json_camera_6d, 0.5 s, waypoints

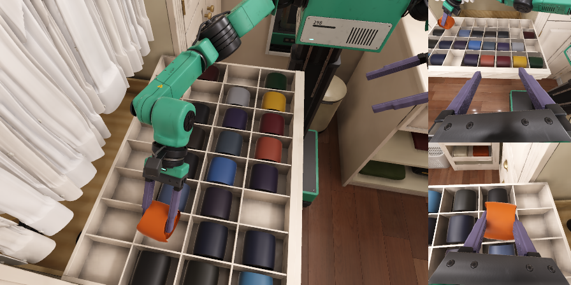R -119 168 580, -20 95 25, -95 -25 21, 45. L 357 -114 607, -79 20 58, 11 -88 46, 80. Camera 1619, -1 -55 -84
{"right": {"position": [-0.119, 0.168, 0.580], "rotation": [-0.257, 0.192, -0.947, -0.946, -0.249, 0.206], "gripper": 0.045}, "left": {"position": [0.357, -0.114, 0.607], "rotation": [-0.607, -0.430, -0.668, 0.115, -0.879, 0.462], "gripper": 0.080}}

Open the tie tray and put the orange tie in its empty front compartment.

{"right": {"position": [-0.086, 0.162, 0.583], "rotation": [-0.243, 0.213, -0.946, -0.952, -0.238, 0.191], "gripper": 0.044}, "left": {"position": [0.357, -0.114, 0.607], "rotation": [-0.607, -0.431, -0.668, 0.115, -0.879, 0.463], "gripper": 0.080}}
